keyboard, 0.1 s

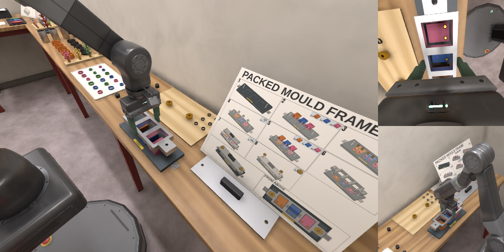R -138 402 420, 0 100 0, -74 0 -68, 78. Camera 482, 1 69 72, 100 -2 0

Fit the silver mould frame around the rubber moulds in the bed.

> f5 x10
